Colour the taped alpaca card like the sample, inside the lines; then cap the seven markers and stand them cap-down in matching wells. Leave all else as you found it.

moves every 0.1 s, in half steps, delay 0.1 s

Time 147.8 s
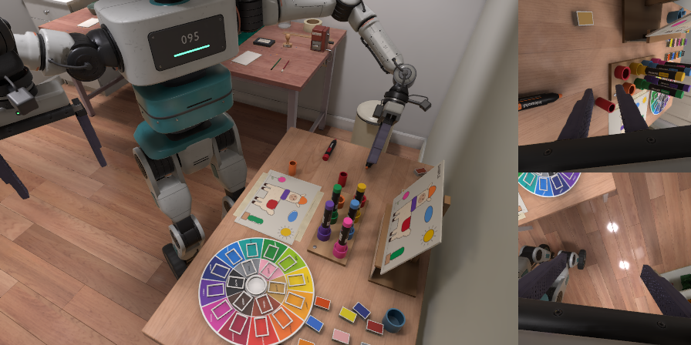C544 R406606356500600500419500441128e339549389 L583669434466574442493437423038e565583525

L531520562541438538500e497500517
L529520560540436537500e494504517
L529520560539436535500
L529520560537436534500
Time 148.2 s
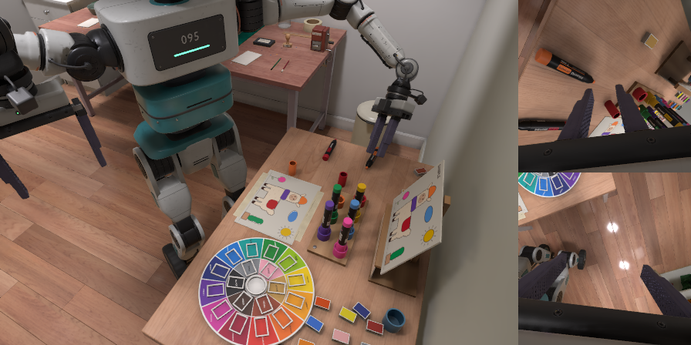C544 R406606356500600500419500441128e339549389 L589672446469581450541463416038e564584528

L529518558536434532500
L525516550530442526500
L519512537522458518500
L509506522515476510500
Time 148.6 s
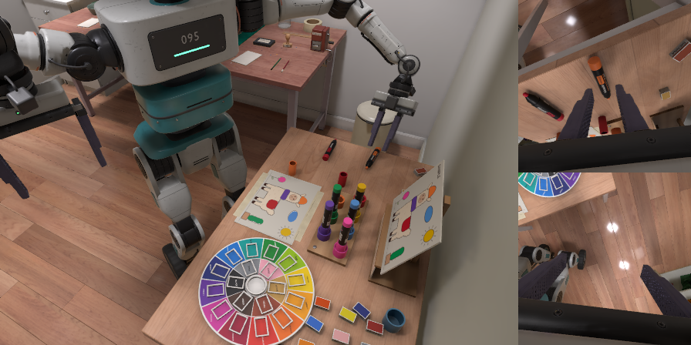C544 R406606356500600500419500441128e339549389 L594676458472586456579495439038e563583530

L503504509507490504500
hold
L500500500
hold
hold
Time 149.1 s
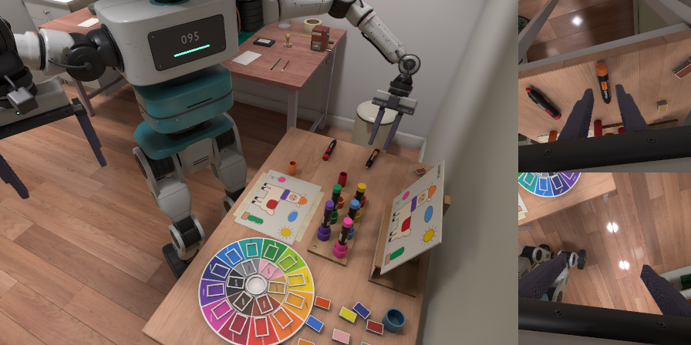C544 R406606356500600500419500441128e339549389 L595677460473587458584500445038e563583531

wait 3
L499514499
L499528499
L501534499
L503532500
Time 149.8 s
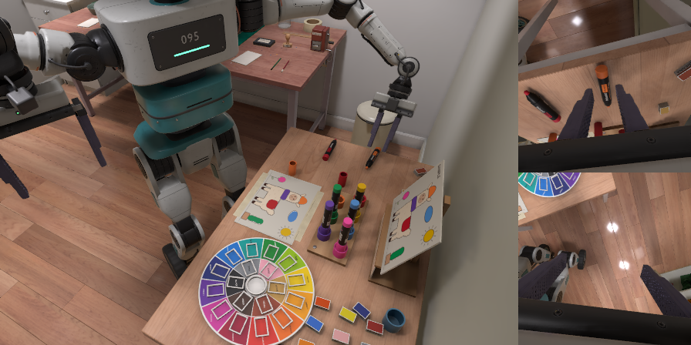C544 R406606356500600500419500441128e339549389 L595681459472587458584500445038e564585528

L500524500
L499514501500500500462
L500506500
hold
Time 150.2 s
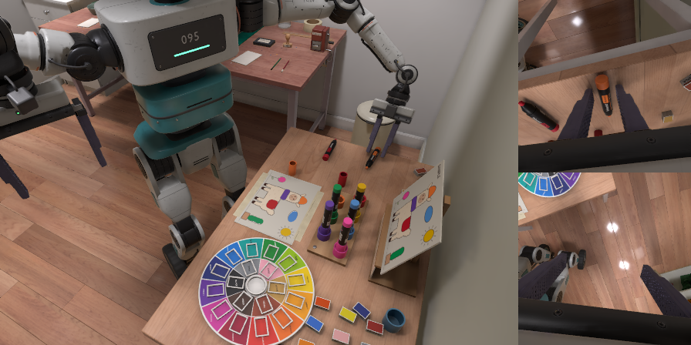C544 R406606356500600500419500441128e339549389 L595685459472587458584500445038e564586527

hold
hold
L500500500
L499498499499502499500
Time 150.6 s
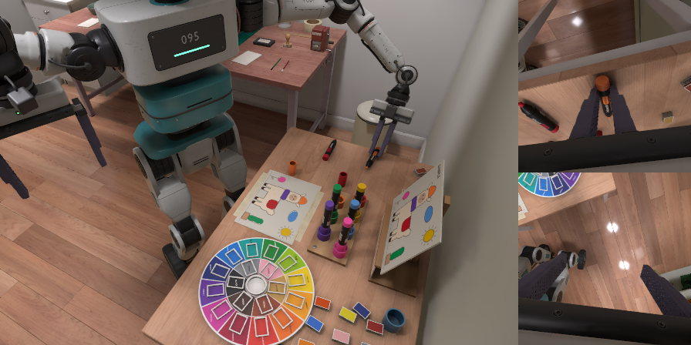C544 R406606356500600500419500441128e339549389 L595685459472587458584500445019e564586527

L490488495495514494500
L482474490486530488500
L468466483475548482500
L455462476467564474500
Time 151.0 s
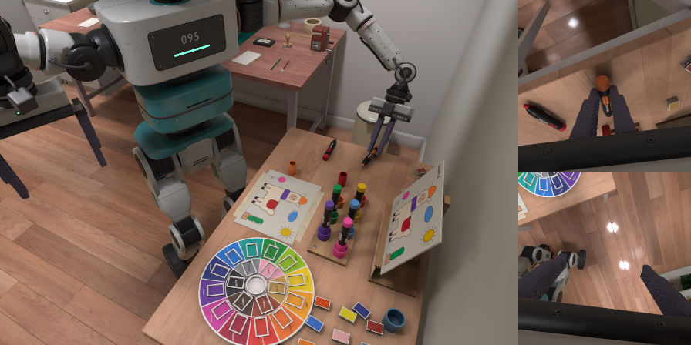C544 R406606356500600500419500441128e339549389 L592682458471585456573490433019e564585529

L447460473463570469500
L444460470460570469500
L442462470459570468500
L439462470459568465500
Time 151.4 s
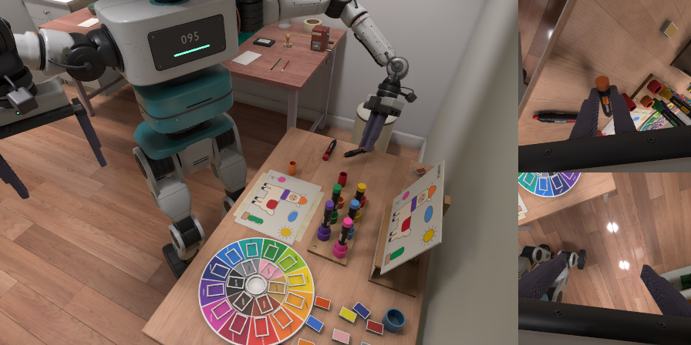C544 R406606356500600500419500441128e339549389 L581673451466579449524455414019e561585536

L436462473457566463500
L433462475457564463500
L431460477456562462500
L431460477453562462500
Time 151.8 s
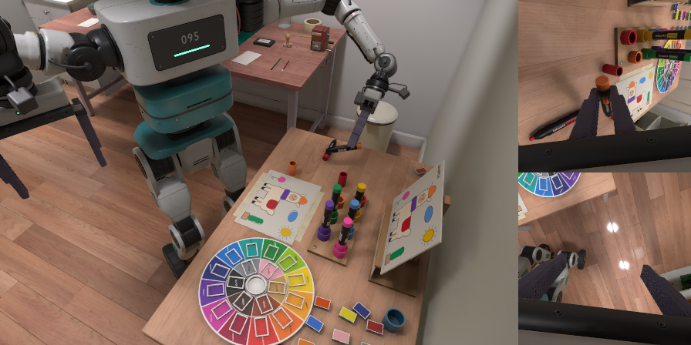C544 R406606356500600500419500441128e339549389 L566665445461573443468432435019e558585542

L428462479453560462500
L426464482453558459500
L424466486452556457500
L424466489450556456500
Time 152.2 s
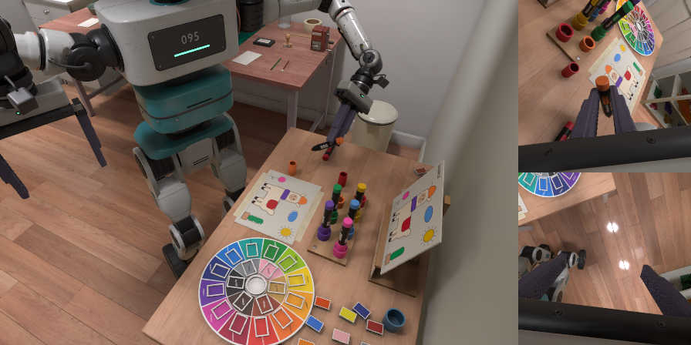C544 R406606356500600500419500441128e339549389 L550656441456565438426434484019e555584547

L424470492449554455500
L424476495448552456500
L424484498448548456500
L428492499450544456500
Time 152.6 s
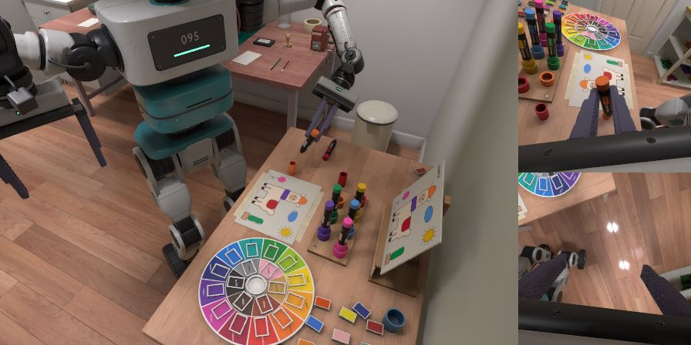C544 R406606356500600500419500441128e339549389 L531650439450554433414474543019e551584552

L446504501463532466500
L466512502477522478500
L484510501488512490500
hold
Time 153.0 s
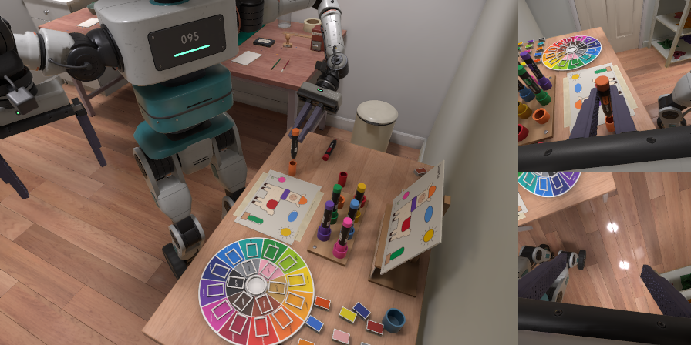C544 R406606356500600500419500441128e339549389 L522651439448550431420499560019e551584553

hold
L500500500
L500502500
L500510500
L500520500
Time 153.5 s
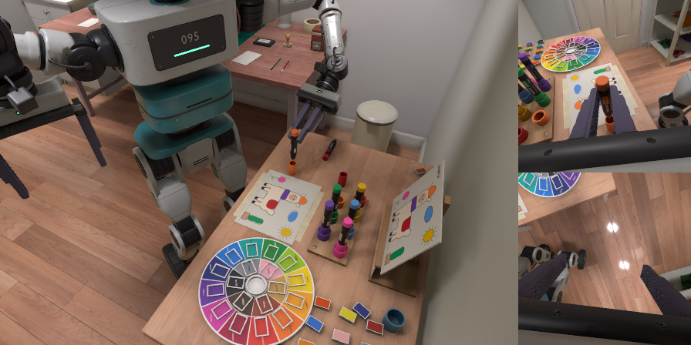C544 R406606356500600500419500441128e339549389 L522652439447550431420500561019e551584552

L500526500
L501530501
L501530501503500497500
L501528501
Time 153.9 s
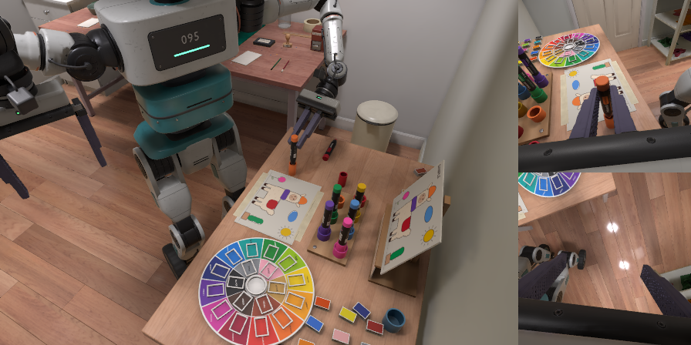C544 R406606356500600500419500441128e339549389 L522659439448551432421500561019e554585549

L501524501
L501530501503498497500
L501534501506498497500
L503532503507500496500
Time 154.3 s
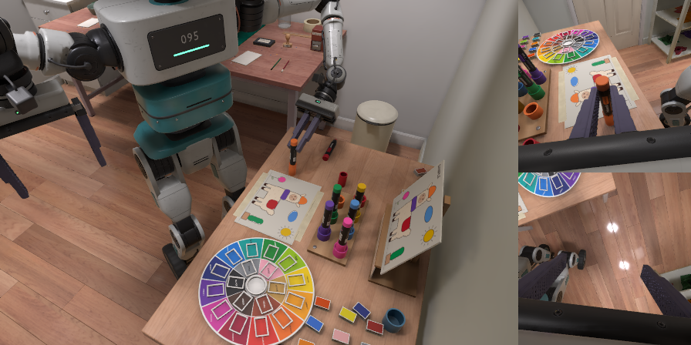C544 R406606356500600500419500441128e339549389 L522662439448551431420500560019e554585548

L504532504509500495500
L505538506
L505538506
hold
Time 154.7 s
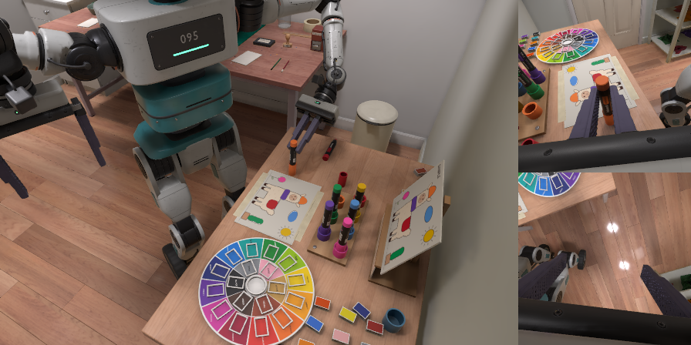C544 R405606357500600500419500441128e339549389 L522662439448550431421501561019e555586547

hold
hold
L504524504507500496500
L503512503504500499500
L501500501503500500500
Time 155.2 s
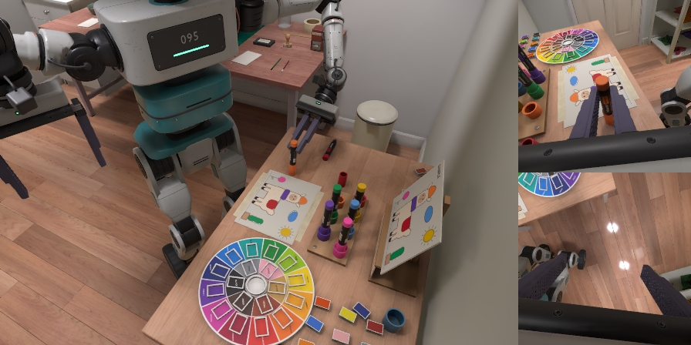C544 R406606356500600500419500441128e339549389 L522662439447550431421500561019e555586547

L501490499
L507476490500498500500
L518466478
L535462456500496500500
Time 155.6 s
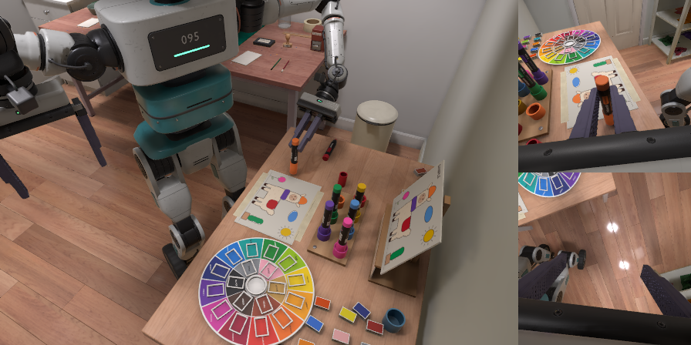C544 R406606356500600500419500441128e339549389 L524659438448550431420500560019e554585548

L550460439500494500500
L559462431500490500500
L562468428499486499500
L562472426499486499500
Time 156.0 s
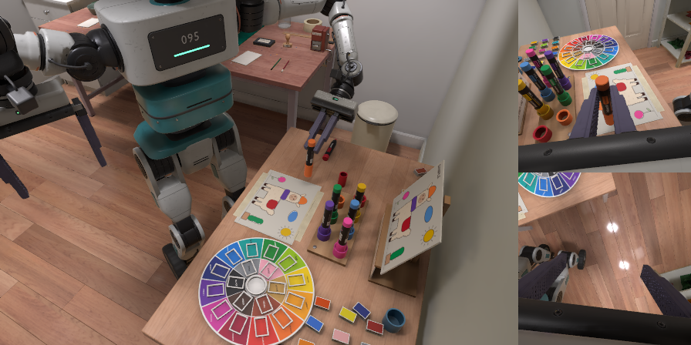C544 R406606356500600500419500441128e339549389 L537650423453551428416500554019e559586540

L563478424499486499500e524496447
L563490427499486499500e523494440
L557500432500488500500
L540514452
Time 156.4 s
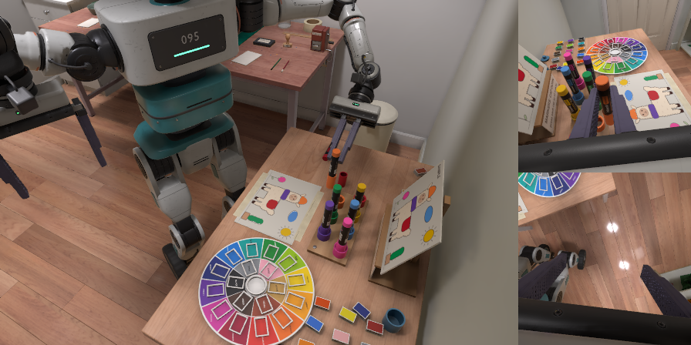C544 R406606356500600500419500441128e339549389 L550647406460550424411500547019e564585527

L522524474
L510518490
hold
hold
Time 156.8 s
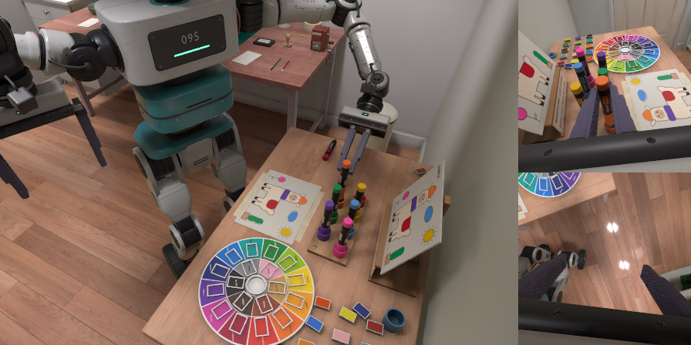C544 R406606356500600500419500441128e339549389 L553650403460550423411500546019e565587522

hold
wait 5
L501508501
L501514501
L500518500
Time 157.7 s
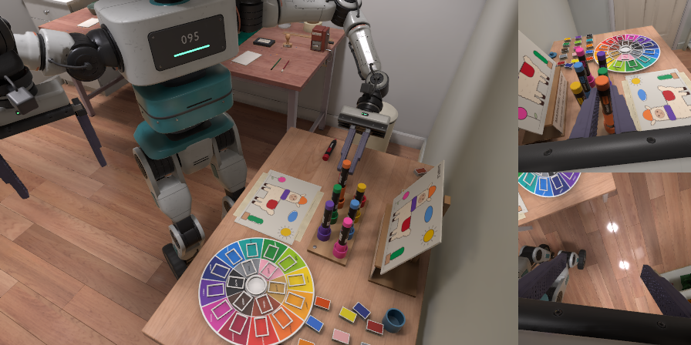C544 R406606356500600500419500441128e339549389 L553651403461551423411500546019e565587522

L499520499
L499524499
L500530500
L500526500
